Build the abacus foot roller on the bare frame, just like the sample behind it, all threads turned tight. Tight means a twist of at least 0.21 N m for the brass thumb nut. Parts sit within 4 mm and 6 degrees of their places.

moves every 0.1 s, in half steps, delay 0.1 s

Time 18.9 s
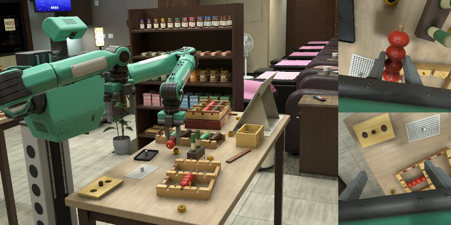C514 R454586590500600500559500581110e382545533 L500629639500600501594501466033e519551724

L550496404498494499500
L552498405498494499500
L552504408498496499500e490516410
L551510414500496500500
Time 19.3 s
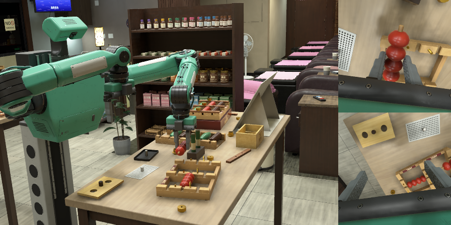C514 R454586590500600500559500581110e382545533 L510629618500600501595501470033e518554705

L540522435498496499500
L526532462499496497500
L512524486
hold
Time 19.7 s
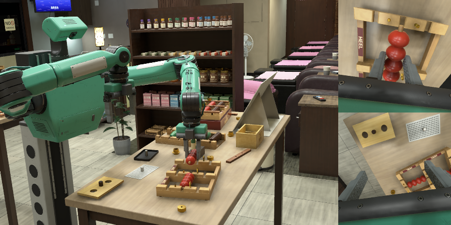C514 R454586589500600500559500581110e382545533 L517635605500600501596500473033e516558695

L501498503
hold
hold
L500508504
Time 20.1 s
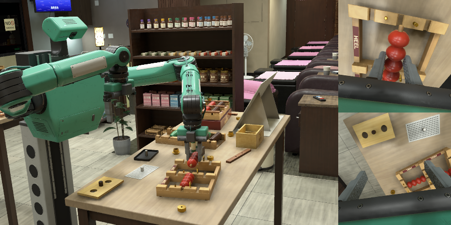C514 R454586589500600500559500581110e382545533 L518635605500600501596500473033e516558695

L499520506502500501500
L499530506
L499534502e499516490
L500528500
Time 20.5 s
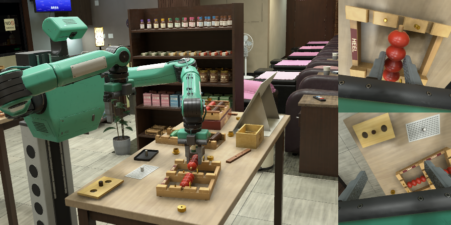C514 R454586589500600500559500581110e382545533 L518640606500600502596501473033e517561695

L499518502
L499510502
hold
hold
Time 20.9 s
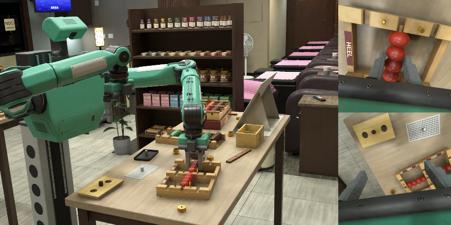C514 R454586589500600500559500581110e382545533 L518644606500600502596501473033e517563694

hold
hold
L499498502500500500510
L499498502500500500508
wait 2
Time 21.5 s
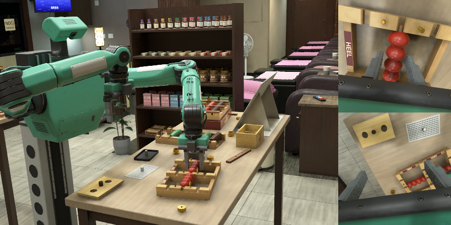C514 R454586589500600500559500581110e382545533 L518644606500600501596501473041e517563694

L499496502
L499478502
L500456504
L511440522500502500500
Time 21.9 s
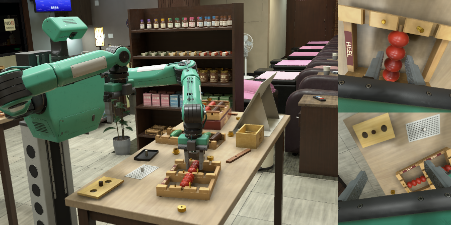C514 R454586589500600500559500581110e382545533 L518641606500600501596501473041e517561695

L527438547500504500500e508472543
L542454569500504500500e512478566
L554478584499506502500e513490576
L557494592499506502500
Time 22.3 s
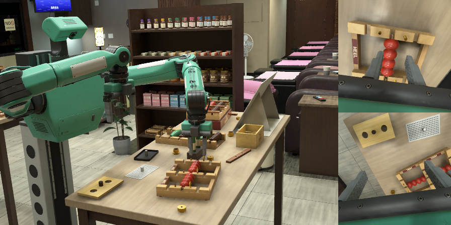C514 R454586589500600500559500581110e382545533 L525631616500600501595501470041e519556709

L558498593500506500500
L553498595501506498500
L547498598500506500500e501500582
L539498601500504500500
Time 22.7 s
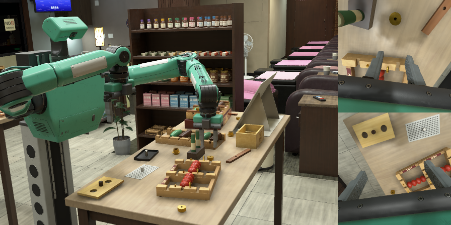C514 R454586590500600500559500581110e382545533 L537631636499600501594501466041e520557728

L529498605500504500500
L520498606500506500500
L510498608500506500500
L498498608500506500500e476506594
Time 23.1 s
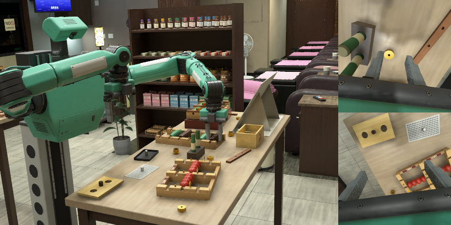C514 R454586590500600500559500581110e382545533 L543631658499600500592501462041e518559749

L491498609500506500500e470504593
L483498607500506500500
L478498607502504501500
L479502605502504501500
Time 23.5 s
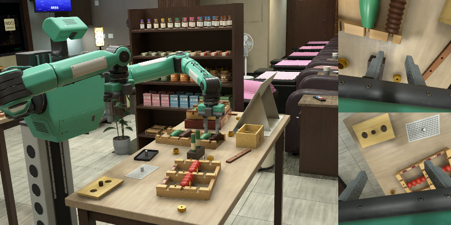C514 R454586590500600500559500581110e382545533 L540631681499600499591501458041e510561771

L478506599502506501500
L482514579
L486522551500504500500
L492518523
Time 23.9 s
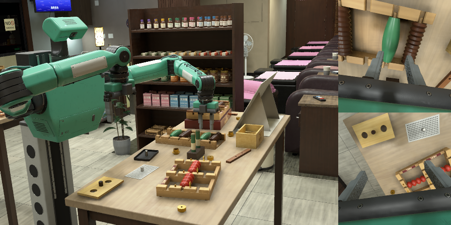C514 R454586590500600500559500581110e382545533 L537633700499600499589501455041e501566785

hold
L498498499
hold
hold
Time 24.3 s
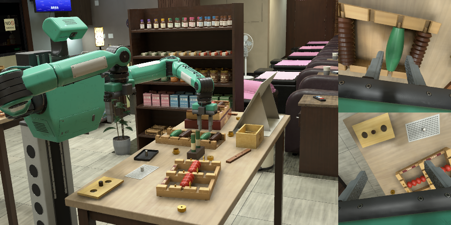C514 R454586590500600500559500581110e382545533 L536635702498600499589501454041e500567786

L497506501
L496518500503498499500
L496528498
L498532499501500498500e507498490
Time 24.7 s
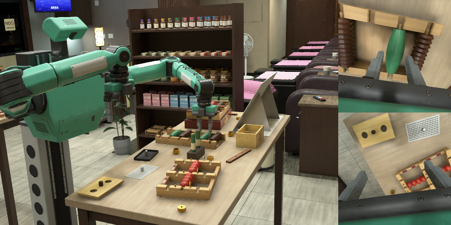C514 R454586590500600500559500581110e382545533 L536639702499600501589501455041e501567785

L497530501
L497522501
L497512501
L498502499
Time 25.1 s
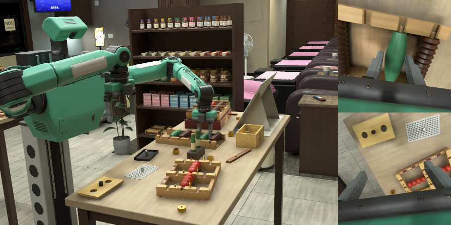C514 R454586590500600500559500581110e382545533 L536644702499600501589501455041e502567785

hold
hold
L497498501500500500460
hold
hold
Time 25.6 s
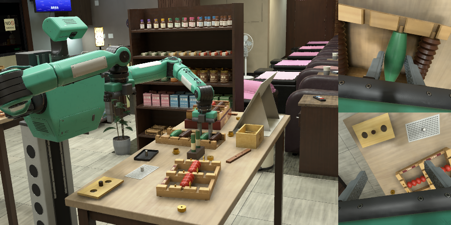C514 R454586590500600500559500581110e382545533 L536645702499600500589501455036e502567785

hold
L498494499
L498476499
L497452496
L503434477500498500500
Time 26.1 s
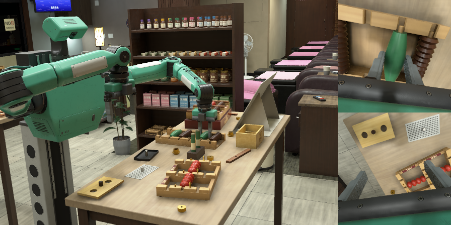C514 R454586590500600500559500581110e382545533 L536640702499600500589501455036e501567785

L512426452500496500500
L523446424500496500500e543464430
L530472403500494500500
L531490394501494498500
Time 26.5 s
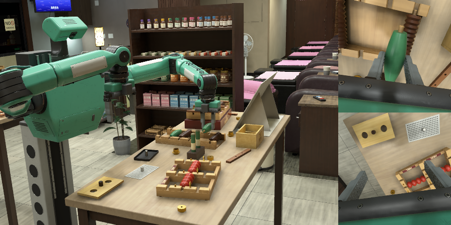C514 R454586590500600500559500581110e382545533 L541630687499600501591502458036e509560772

L529496393499494497500
L524498393498494499500
L521498391498494499500e534486387
L510498389498496499500
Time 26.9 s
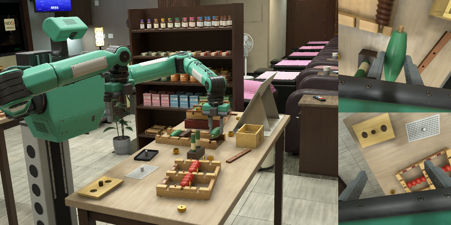C514 R454586590500600500559501581110e382545533 L547630664499600501592501462036e517558750

L501496389498496499500
L490498390498494499500
L481498389501494498500e508500393
L470496392501494498500e502498396
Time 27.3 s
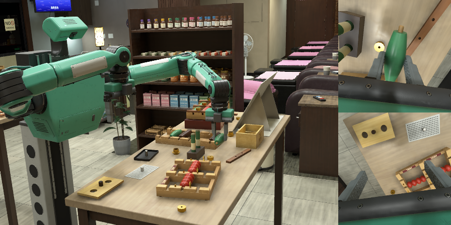C514 R454586590500600500559500581110e382545533 L546629641499600501594501466036e521557728

L462498395498494499500e497498396
L455498398498494499500
L453498399
L451504403500496500500e484512405
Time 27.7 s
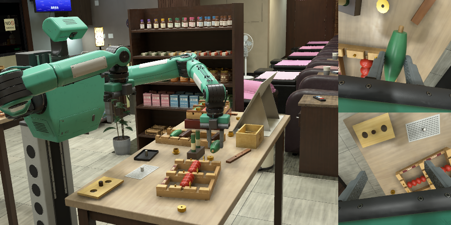C514 R454586590500600500559500581110e382545533 L538629618500600501595500469036e519557707

L452510408500494500500e480514407
L463522430498494499500e483518427
L477532458e488520450
L491524484
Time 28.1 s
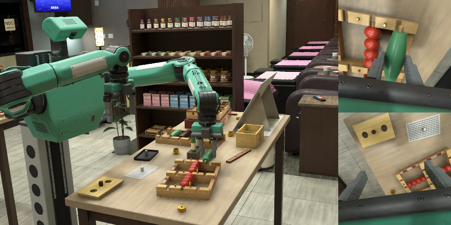C514 R454586589500600500559500581110e382545533 L530634603500600501596500473036e516560692

L496508498
hold
hold
hold
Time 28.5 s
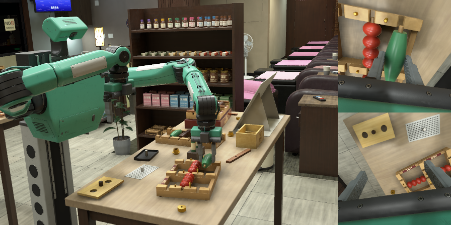C514 R454586589500600500559500581110e382545533 L530636602500600500596500472036e515560692

hold
L501498503
hold
L500498504
hold
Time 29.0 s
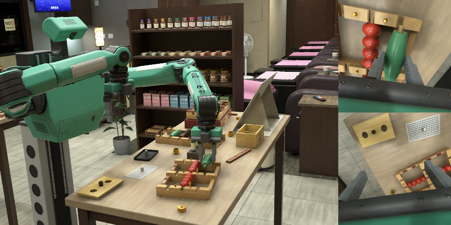C514 R454586589500600500559500581110e382545533 L530636603500600501596500472036e516560692

hold
L499496502
L499502502
L498514499500498500500
L496524498
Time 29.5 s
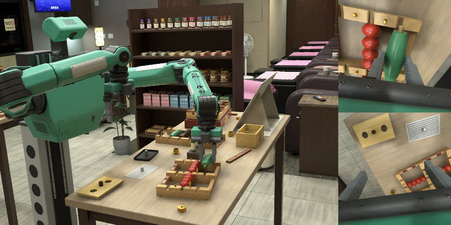C514 R454586589500600500559500581110e382545533 L530637603500600501596500473036e516561692

L497530501
L498530504
L499524502
L499514502
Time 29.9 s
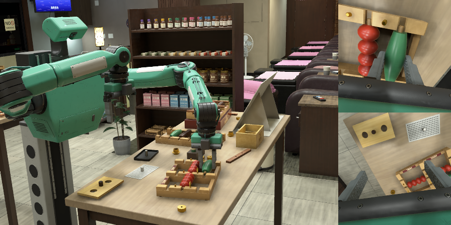C514 R454586589500600500559500581110e382545533 L530643603500600501596500473036e516565691

hold
hold
hold
L499498502499500502510
L499498502499500502505
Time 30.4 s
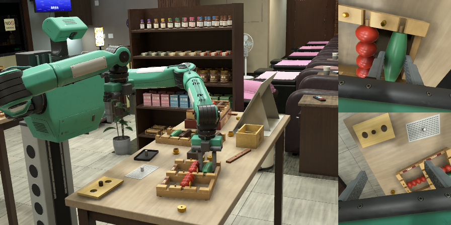C514 R454586589500600500559500581110e382545533 L530644603500600501596500473036e516565691

L499498502500500500500
hold
L497486501
L497464501
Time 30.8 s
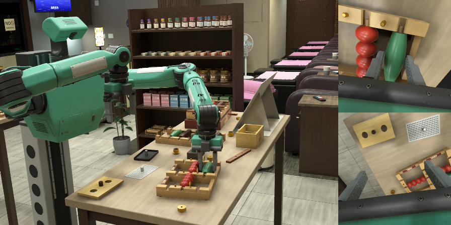C514 R454586589500600500559500581110e382545533 L530644603500600501596501473041e516565691

L504444514500502500500e500470512
L516436543500504500500e508462536
L527446572500506500500
L536470593500506500500
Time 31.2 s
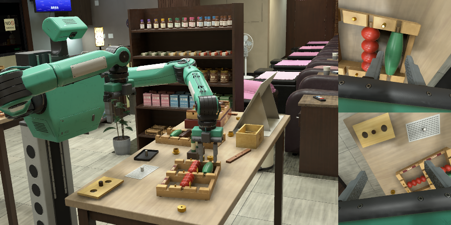C514 R454586589500600500559500581110e382545533 L532633608500600501596500471041e518558700

L542488603500506500500e516496591
L542496607500506500500e512496591
L539498608500506500500e508500591
L534498609500506500500e504506593
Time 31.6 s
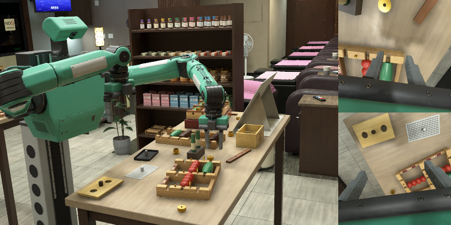C514 R454586590500600500559500581110e382545533 L541631629500600500594500467041e520557721

L529498609500506500500e498506595
L521498612502506501500e493504592
L517498612502506501500e488504594
L511498613500506500500e483506593
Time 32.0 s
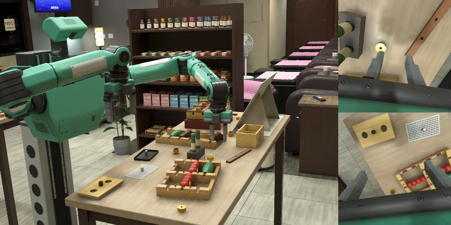C514 R454586590500600500559500581110e382545533 L547631653499600500593501463041e519558742

L506498615500506500500
L500498614502506501500
L496498612502506501500
L494502611500506500500
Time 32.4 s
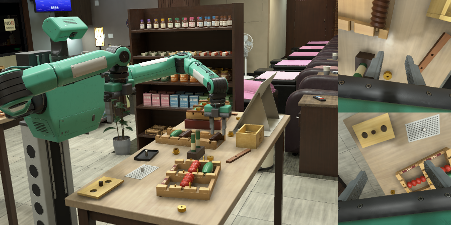C514 R454586590500600500559500581110e382545533 L548631677499600500591501458041e513560764

L497508598500506500500e465512572
L497520572502506501500e475508546
L497522539e488508523
L496512516e496506507
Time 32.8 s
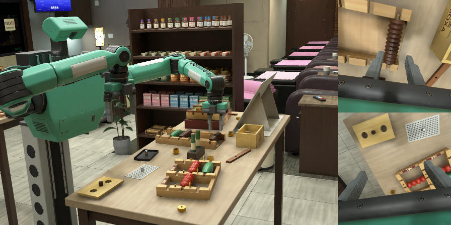C514 R454586590500600500559500581110e382545533 L548634695498600500589501454041e507563777

L496500503501500498500e501500498
Le502500496
hold
L498504499
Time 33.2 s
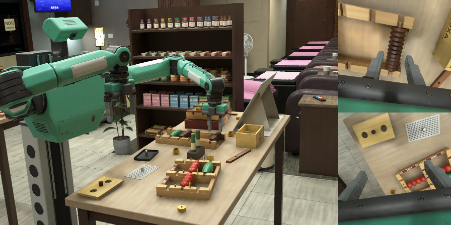C514 R454586590500600500559500581110e382545533 L548635696499600500589501454041e506563777

L498514499
L498524499
L498530499
L498530499
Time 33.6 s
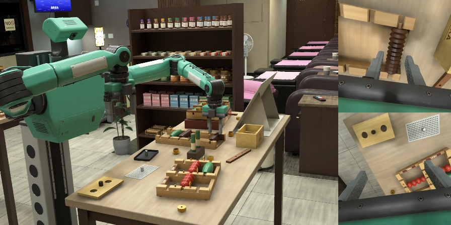C514 R454586590500600500559500581110e382545533 L548639696499600500589501454041e507565776

L497526501
L497518501
hold
hold
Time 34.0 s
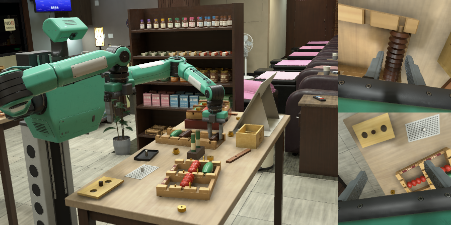C514 R454586590500600500559500581110e382545533 L548645696499600500589501454041e507566776

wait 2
L496498498
hold
L496498498
L496496498
hold
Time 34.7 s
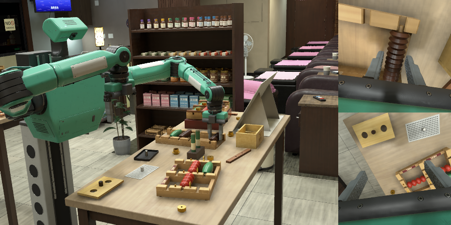C514 R454586590500600500559500581110e382545533 L548644696499600500589501454041e508566776

hold
L498498499500500500460
hold
hold
hold
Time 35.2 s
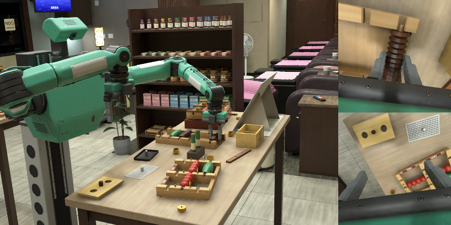C514 R454586590500600500559500581110e382545533 L548644696499600500589501455032e508566776

L497496501
L497478501
L496454498
L494434478500498500500
L494426453500496500500
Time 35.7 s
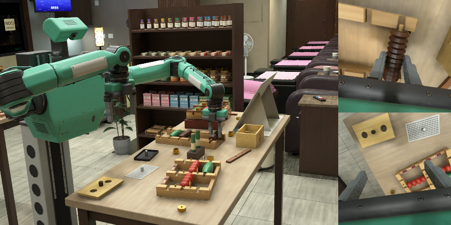C514 R454586590500600500559500581110e382545533 L548639695499600500589501455032e507564776

L492444423501496498500e530470441
L493470400501494498500e539472416
L491490391500494500500e540476401
L490498390498494499500
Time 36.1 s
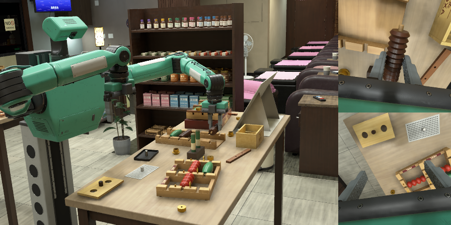C514 R454586590500600500559500581110e382545533 L546629678499600501591501458032e514558760

L484496391498494499500
L476496394498494499500
L468498396498494499500e519490403
L460498398500496500500
